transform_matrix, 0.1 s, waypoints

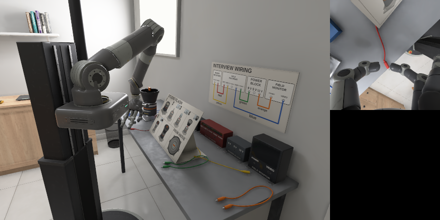R 85 484 61, -1 -3 -100, -31 -95 3, 23, tips 0 -24 158, 30 124 157, 0 22 160, -30 125 157. Base. Camera 463 -691 579, -14 93 -33, 99 15 1
matrix: 0.951 -0.308 -0.009 0.085 -0.308 -0.951 -0.033 0.484 0.001 0.034 -0.999 0.061; gripper: 0.023; thumb: 0.000 -0.024 0.158; index: 0.030 0.124 0.157; middle: 0.000 0.022 0.160; ring: -0.030 0.125 0.157
base: 0.000 0.000 0.000

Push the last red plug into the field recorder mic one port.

matrix: 0.958 -0.285 -0.010 0.080 -0.285 -0.958 -0.038 0.478 0.002 0.039 -0.999 0.046; gripper: 0.024; thumb: 0.000 -0.025 0.157; middle: 0.000 0.023 0.160; ring: -0.030 0.125 0.156
base: 0.000 0.000 -0.001
